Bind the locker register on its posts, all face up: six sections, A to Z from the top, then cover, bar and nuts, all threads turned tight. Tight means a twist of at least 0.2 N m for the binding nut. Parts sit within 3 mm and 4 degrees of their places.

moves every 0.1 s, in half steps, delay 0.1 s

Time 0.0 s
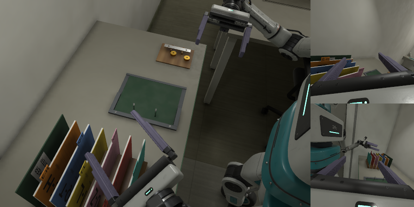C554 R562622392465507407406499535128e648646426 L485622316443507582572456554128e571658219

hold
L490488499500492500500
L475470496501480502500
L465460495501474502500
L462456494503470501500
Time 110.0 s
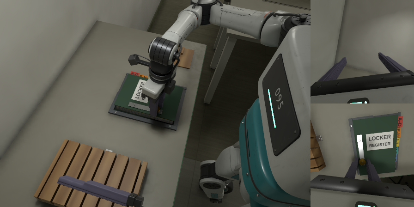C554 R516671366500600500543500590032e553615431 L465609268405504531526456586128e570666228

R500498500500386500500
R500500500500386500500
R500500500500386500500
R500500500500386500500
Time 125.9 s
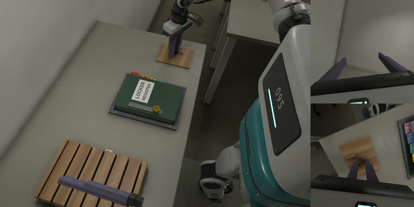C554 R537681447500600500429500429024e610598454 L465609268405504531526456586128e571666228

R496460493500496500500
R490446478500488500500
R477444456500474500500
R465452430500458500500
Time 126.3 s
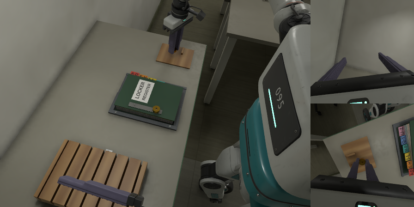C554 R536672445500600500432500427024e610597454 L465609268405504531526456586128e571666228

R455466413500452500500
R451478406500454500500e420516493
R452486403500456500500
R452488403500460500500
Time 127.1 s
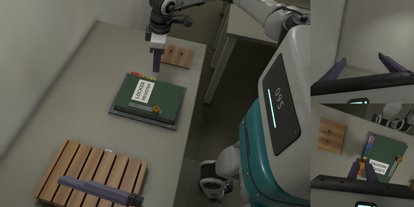C554 R515663406500600500491500400024e576605448 L465609268405504531526456586128e570666228

R452502403500458500500
R452506403500456500500
R455510413499456503500
R465512430499458503500
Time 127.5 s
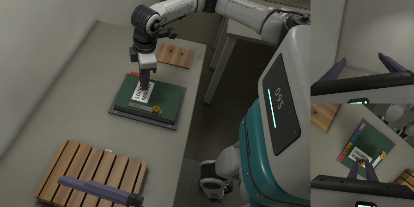C554 R503663384501600500523500403024e556608435 L465609268405504531526456586128e570666228

R475512452498470501500
R485514469498488501500
R491512484
R497506495
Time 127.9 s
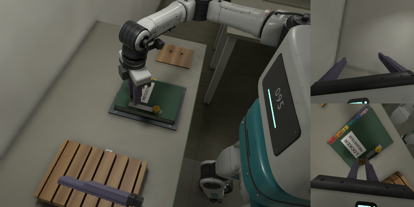C554 R497666372500600500544500410024e547609427 L465609268405504531526456586128e570666228

R500502500500500500500
hold
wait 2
R499502503
R499506503
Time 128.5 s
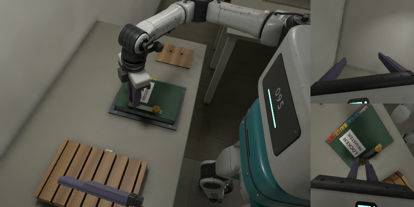C554 R496667372500600500544500410024e547610426 L465609268405504531526456586128e571666228

R500510500
R500512500
R500512500
R500512500
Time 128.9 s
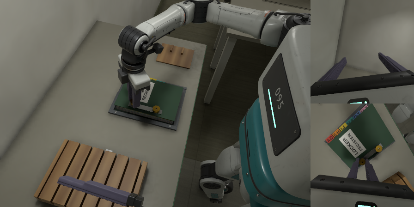C554 R496669372500600500544500410024e547610427 L465609268405504531526456586128e571666228

R500510500
hold
hold
R500504500500548500500
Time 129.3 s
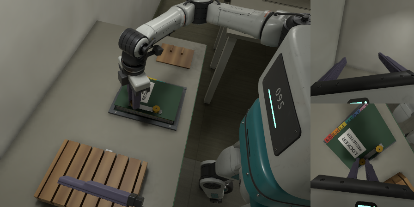C554 R496671372500600500544500410023e548611426 L465609268405504531526456586128e571666228

R500504500500596500500
R500504500500610500500
R501504502500612500500
R500504500500612500500
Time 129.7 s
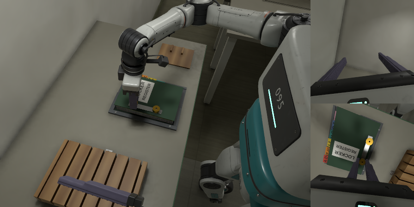C554 R496671372500600500479500402023e548612426 L465609268405504531526456586128e571666228

R500504500500612500500
R500504500500614500500
R501504502500614500500
R501504502500612500500
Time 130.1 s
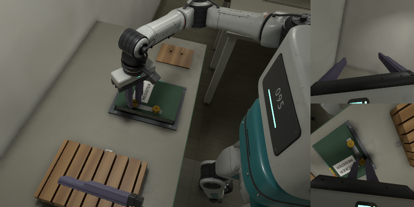C554 R496671372500600500412500452023e548615425 L465609268405504531526456586128e571666228

R500504500500612500500
R500504500500614500500
R500504500500614500500e503504501
R501504502500612500500e503496505
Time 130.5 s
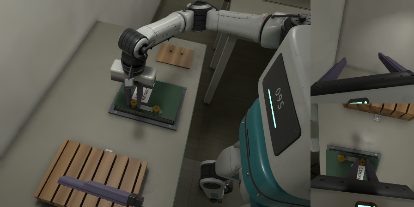C554 R496671372500600500407500535023e548617425 L465609268405504531526456586128e571666228

R501504502500612500500
R501504502500614500500
R500504500500614500500e501500502
R500504500500612500500e500492504
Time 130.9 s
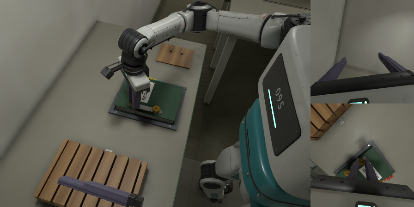C554 R496671372500600500466500594023e548618425 L465609268405504531526456586128e571666228

R501504502500612500500
R501504502500614500500
R500504500500614500500e503504501
R500502500500612500500e500490504
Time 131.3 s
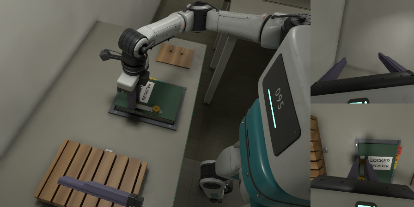C554 R496671372500600500549500587023e548618425 L465609268405504531526456586128e570666228

R500502500500612500500
R501502502500612500500
R501502502500612500500
R500502500500612500500
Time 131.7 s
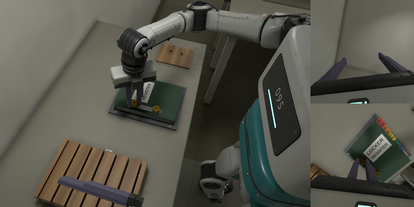C554 R496671372500600500598500520023e548618425 L465609268405504531526456586128e571666228

R500502500500604500500
R500502500500564500500
R500502500500522500500
hold
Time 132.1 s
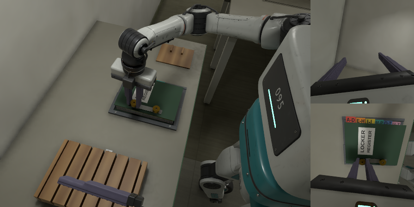C554 R496671372500600500592500460023e548620424 L465609268405504531526456586128e571666228

hold
R501502502500500500510
R500502500500500500509
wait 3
R500502500
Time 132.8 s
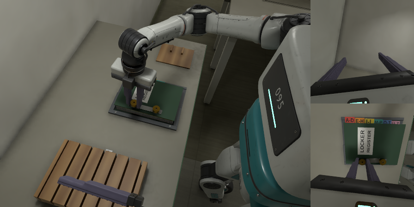C554 R496671372500600500591500460033e548620423 L465609268405504531526456586128e571666228

R500500500500492500500
R500500500500452500500
R500498500500410500500
R500500500500394500500
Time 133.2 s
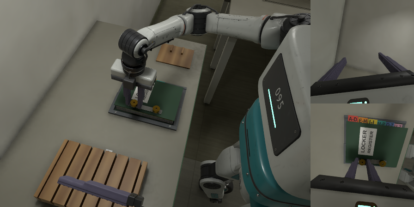C554 R496671372500600500597500475032e548620424 L465609268405504531526456586128e571666228

R500500500500392500500
R500500500500390500500
R500498500500390500500
R500500500500390500500
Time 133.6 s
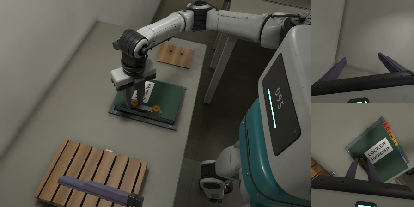C554 R496671372500600500584500555032e548617425 L465609268405504531526456586128e571666228

R500500500500390500500
R500500500500390500500
R500500500498390501500
R500500500500390500500
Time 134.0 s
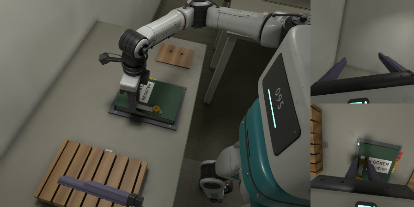C554 R496671372500600500515500599032e548614426 L465609268405504531526456586128e571666228

R500500500500392500500
R499500498500392500500
R500500500500390500500
R500500500500390500500
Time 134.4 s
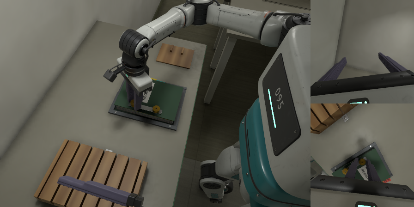C554 R496671372500600500436500577032e548612426 L465609268405504531526456586128e571666228

R500500500500390500500
R500500500500390500500
R501500502500390500500
R501500502502390499500
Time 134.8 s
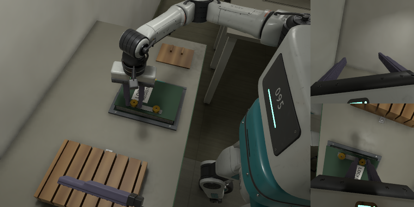C554 R496671372499600500400499503032e548610427 L465609268405504531526456586128e571666228

R500500500502390499500
R499500498500390500500
R500500500500392500500
R500500500500392500500
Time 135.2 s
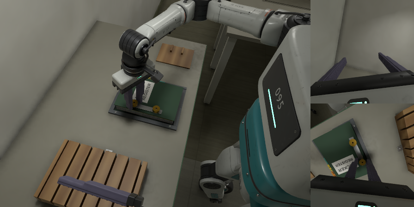C554 R496671372500600500432500427032e547608427 L465609268405504531526456586128e571666228

R500500500500390500500
R500500500500390500500
R500500500500398500500
R500500500502436499500
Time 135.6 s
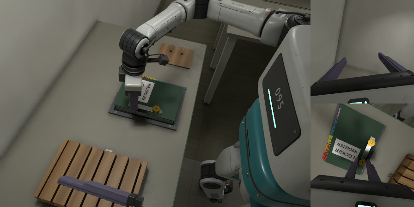C554 R496671372500600500509500400032e548607428 L465609268405504531526456586128e571666228

hold
R500500500500498500500
hold
R500500500500500500468
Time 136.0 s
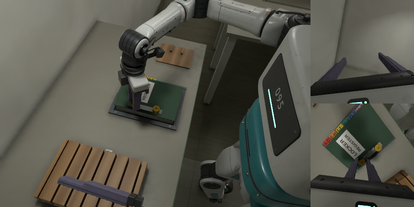C554 R496671372500600500537500407032e547606427 L465609268405504531526456586128e571666228

hold
hold
hold
R500500500500508500500
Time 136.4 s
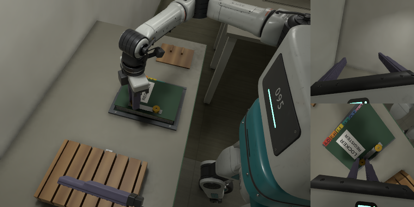C554 R496671372500600500537500407023e547606427 L465609268405504531526456586128e571666228

R500500500500548500500
R500500500500588500500
R500500500500606500500
R500500500500610500500
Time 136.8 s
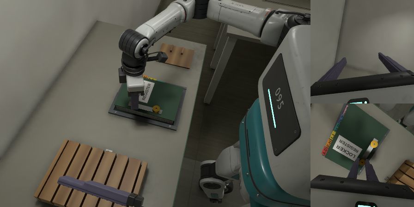C554 R496671372500600500502500400023e547607427 L465609268405504531526456586128e571666228

R498500501500610500500
R498500501500610500500
R499500503500610500500
R501500502500610500500
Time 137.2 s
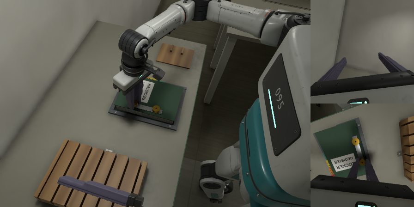C554 R496671372500600500427500432023e547609427 L465609268405504531526456586128e571666228

R501500502500610500500
R501500502500610500500
R501500502500610500500
R501500502500610500500
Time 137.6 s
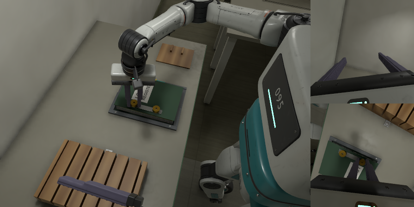C554 R496671372500600500400500510023e547610427 L465609268405504531526456586128e571666228

R501500502500610500500
R501500502500610500500
R503500501500610500500
R503500501500610500500
